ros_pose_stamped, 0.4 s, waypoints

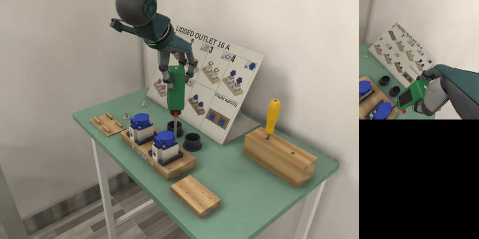R 269 -479 270, 6 -3 -100, 31 -95 4, 36, tips 3 22 123, 27 72 126, 5 75 125. Base. Camera -371 -174 608, 75 -38 -54, -44 -90 1
pose: {position: {x: 0.2688, y: -0.4794, z: 0.2701}, orientation: {x: 0.987, y: 0.160, z: 0.026, w: 0.017}}
gripper: {position: 0.0360}
thumb: {thumb_x: 0.0034, thumb_y: 0.0224, thumb_z: 0.1225}
index: {index_x: 0.0266, index_y: 0.0722, index_z: 0.1256}
middle: {middle_x: 0.0053, middle_y: 0.0747, middle_z: 0.1250}
base: {forward: 0.0000, left: 0.0000, turn_left: 0.000}

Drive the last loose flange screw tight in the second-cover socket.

pose: {position: {x: 0.2661, y: -0.4794, z: 0.2717}, orientation: {x: 0.987, y: 0.155, z: 0.028, w: 0.020}}
gripper: {position: 0.0215}
thumb: {thumb_x: 0.0205, thumb_y: 0.0599, thumb_z: 0.1090}
index: {index_x: 0.0217, index_y: 0.0503, index_z: 0.1193}
middle: {middle_x: 0.0060, middle_y: 0.0571, middle_z: 0.1193}
